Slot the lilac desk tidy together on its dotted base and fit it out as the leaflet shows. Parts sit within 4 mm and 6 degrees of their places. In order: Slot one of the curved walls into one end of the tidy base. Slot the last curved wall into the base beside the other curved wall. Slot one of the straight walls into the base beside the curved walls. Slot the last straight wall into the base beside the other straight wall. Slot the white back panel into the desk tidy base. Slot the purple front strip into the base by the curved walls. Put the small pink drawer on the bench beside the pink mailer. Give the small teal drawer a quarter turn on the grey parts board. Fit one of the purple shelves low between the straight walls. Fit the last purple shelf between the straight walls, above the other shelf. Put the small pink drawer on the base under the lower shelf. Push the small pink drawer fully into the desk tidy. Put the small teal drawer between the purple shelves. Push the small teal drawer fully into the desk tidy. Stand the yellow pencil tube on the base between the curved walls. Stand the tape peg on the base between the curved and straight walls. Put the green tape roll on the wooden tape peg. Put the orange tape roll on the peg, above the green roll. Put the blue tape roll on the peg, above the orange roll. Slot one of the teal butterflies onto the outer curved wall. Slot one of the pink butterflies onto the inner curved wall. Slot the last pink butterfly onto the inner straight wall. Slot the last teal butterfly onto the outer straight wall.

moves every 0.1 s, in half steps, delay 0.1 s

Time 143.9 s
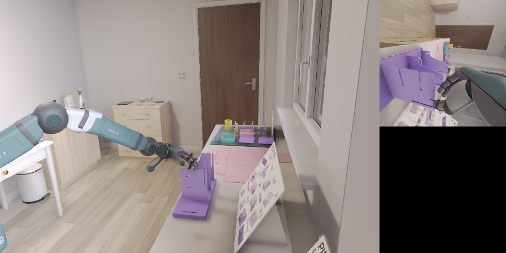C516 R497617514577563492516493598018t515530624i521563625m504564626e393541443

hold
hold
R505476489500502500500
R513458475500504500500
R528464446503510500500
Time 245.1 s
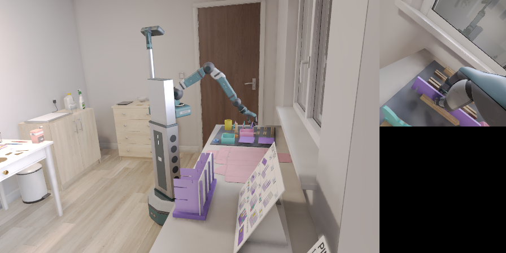C516 R620652779510599508595493470000t515537624i521553625m505553626e533533790

hold
Ri499492497m500493497
hold
hold
R500484500
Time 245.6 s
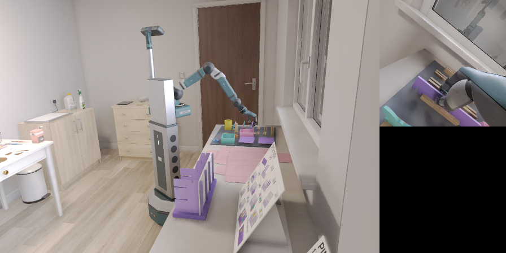C516 R620653779510599508595493470000t515539624i521553625m503553626e534533790

R500466500
R503456500
R506452499
R510440497
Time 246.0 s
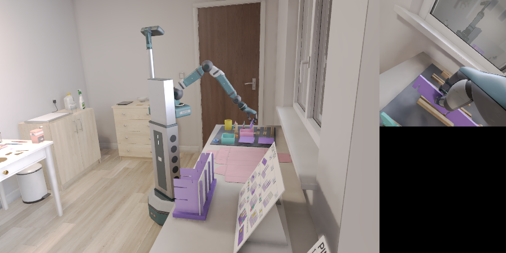C516 R621645779510599508595493470000t515539624i521553625m503552626e531530791

R515426496
R518420496
R515424496
R514436498
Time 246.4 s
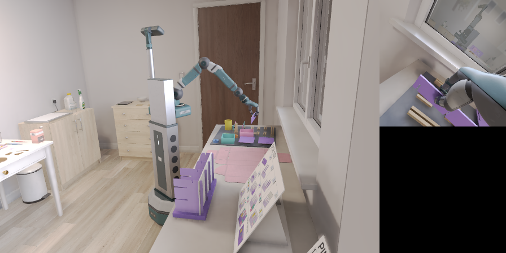C516 R624631779510599508595493470000t516539624i521553625m503552626e525523792

R510454497
R506474499
hold
hold
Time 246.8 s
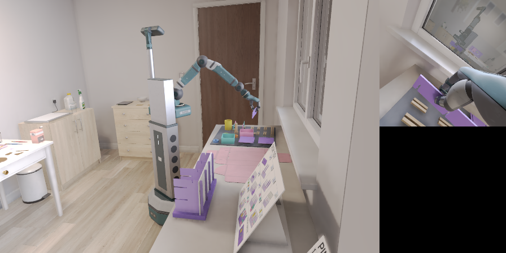C516 R626621778510599508595493470000t516539624i521553625m503552626e522520792

hold
B498500501
Rt500514495 B493500503
B487500507
B479500510
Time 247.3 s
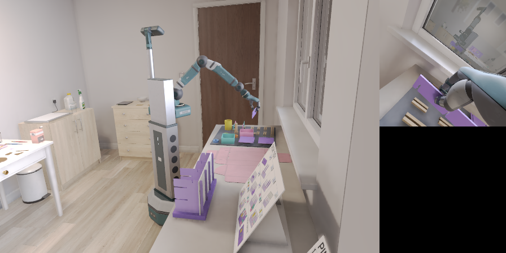C516 R625621779510599508595493471000t515539624i521553625m503552626e521520792

B472500513
B465500516
B459499519
B453499523
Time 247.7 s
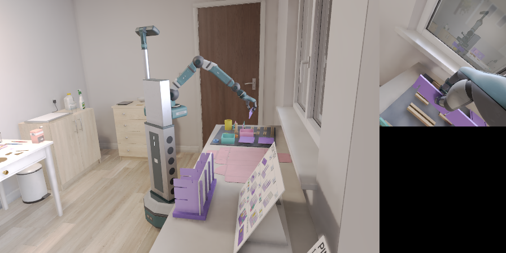C516 R617621778509599508597493475000t515538624i521553625m503552626e512520787

B448499525
R500498500 B443499528
B438499531
B435498533
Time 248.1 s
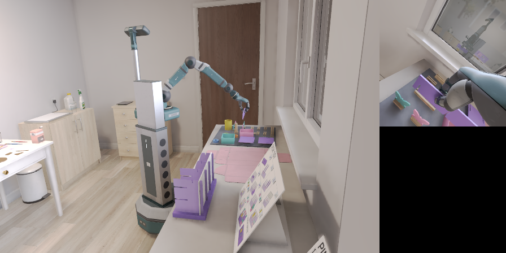C516 R601621776509599509598493482000t515538624i521553625m503552626e495520776

B433498535
B430498535
B429498535
R498500499 B430498536
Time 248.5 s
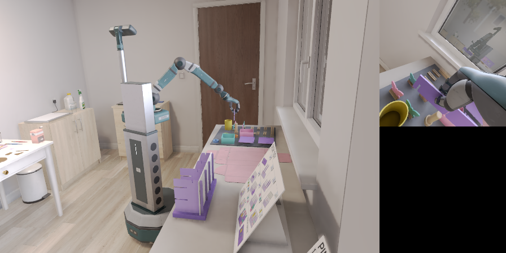C516 R580621771508599510599493493000t515538624i521553625m503552626e475520761

B429498536
B431498535
B432498535
B434498534
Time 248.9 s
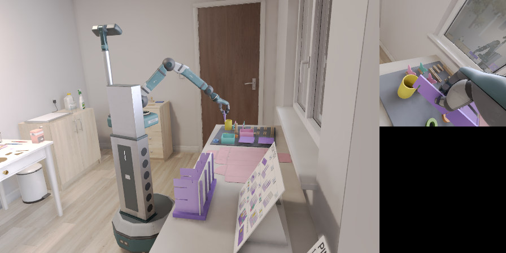C516 R559621764507599511600493504000t515538624i521553625m503552626e456520742

B437498532
B441498530
B447498526
B452498523
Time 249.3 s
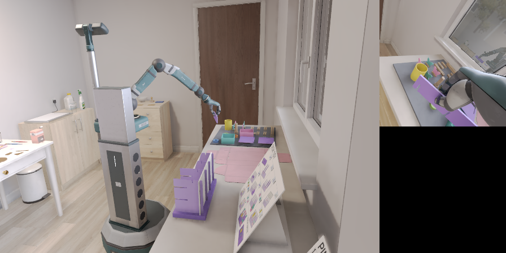C516 R540621756506599511599493514000t515538624i521553625m503552626e440520724

B458499520
B463499517
R503500500 B470499515
B477499511
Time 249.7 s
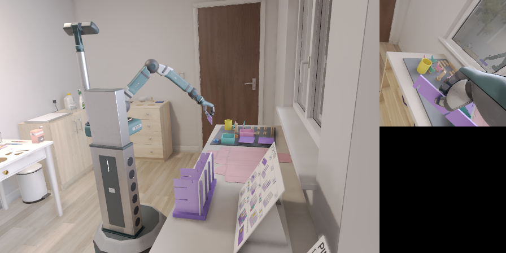C516 R528621748505599512598493520000t515538624i521553625m503552626e431520710

B484499506
B491499504
B496499502
B494499499
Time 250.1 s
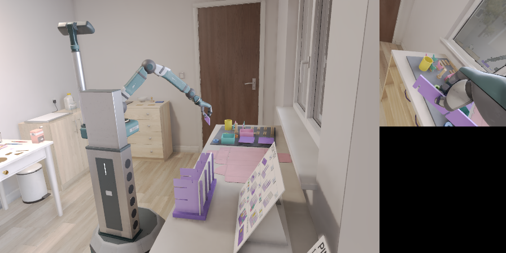C516 R524621745505599512597493522000t515538624i521553625m503552626e427520704

B488499496
R498498496 B480500492
B472500487
B465500484
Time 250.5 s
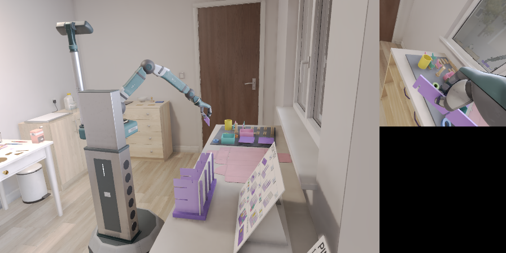C516 R523621739505599511597493522000t515538624i521553625m503552626e426520699

B460500481
B454501477
R501500498 B448501475
B443502475
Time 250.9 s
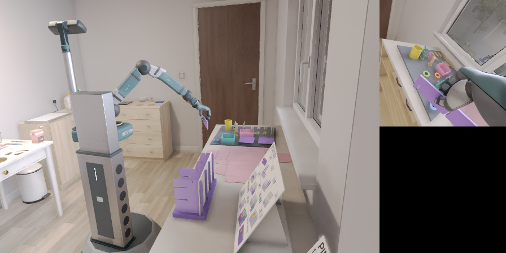C516 R520621716505599511598493517000t515538624i521553625m503552626e421520680

B438502473
B435502473
R498498499 B433502473
B430503471
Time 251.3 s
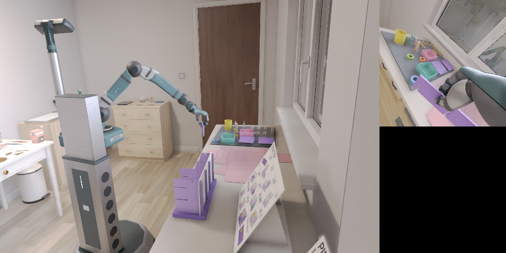C516 R513621679506599511599493510000t515538624i521553625m503552626e412520651

Rt500514495m501493496 B429503471
B429503473
B429502474
B430502475
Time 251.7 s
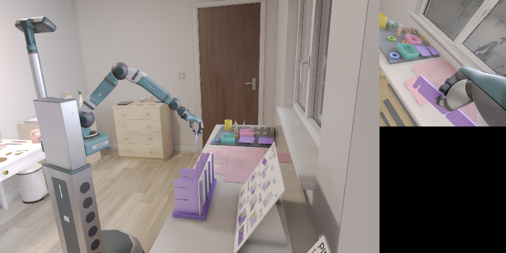C516 R502621637507599510600493501000t515538624i521553625m504551625e399520618

B431502474
B434502475
B437502477
B442502479
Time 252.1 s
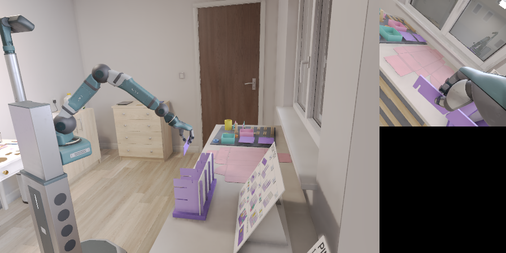C516 R488621599508599510600493493000t515538624i521553625m504551625e383520588

B446502481
B452501483
R500500503 B457501486
B463501487
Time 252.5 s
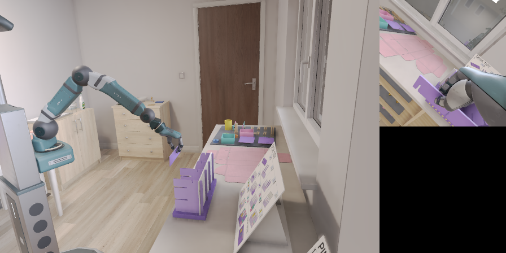C516 R474621569508599509599493487000t515538624i521553625m504551625e369520565

B470501489
B477501492
B484501495
B491501498
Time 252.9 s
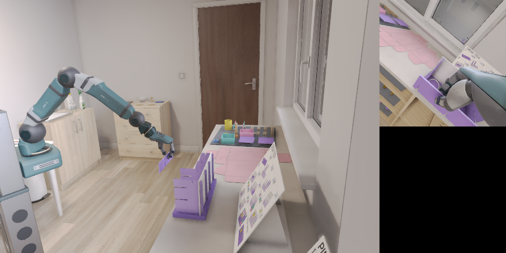C516 R466621553509599509598493483000t515538624i521553625m504551625e360520552

hold
hold
hold
hold
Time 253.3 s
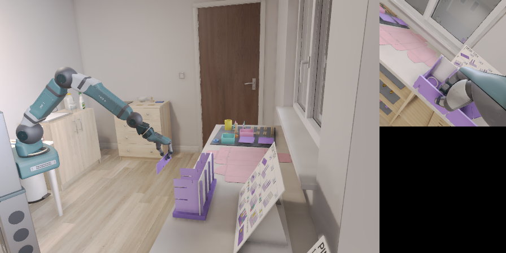C516 R464621551509599509598493483000t515538624i521553625m504551625e359520551

R503474500 B500500500
R513450502
R540442499500500497500
R568448497498498496500
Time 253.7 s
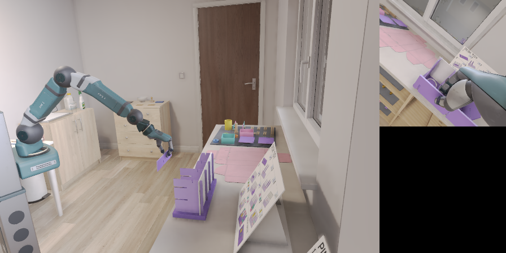C516 R465616551509599509598493483000t515538624i521553625m504551625e357518551

R593470497498498496500
R600494497497498493500
R587518498497498493500
R568536497499498494500
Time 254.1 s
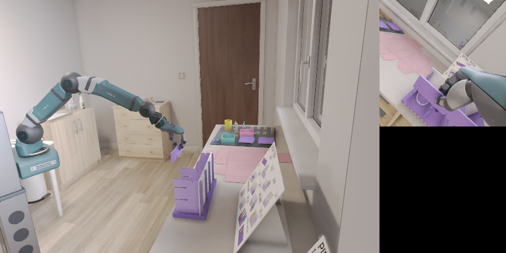C516 R483609550511599508598490485000t515538624i521553625m504551625e366528550

R538556498
R513572499
R500576500
R498574499
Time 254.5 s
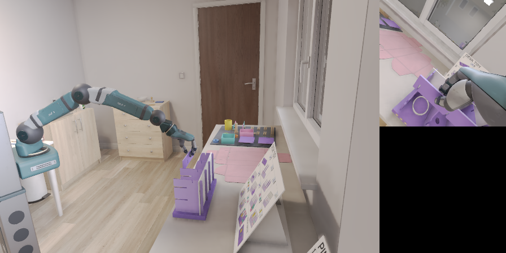C516 R493620550513599507598488486000t515538624i521553625m504551625e375540550

R500566500
R500554500
R500532500
hold
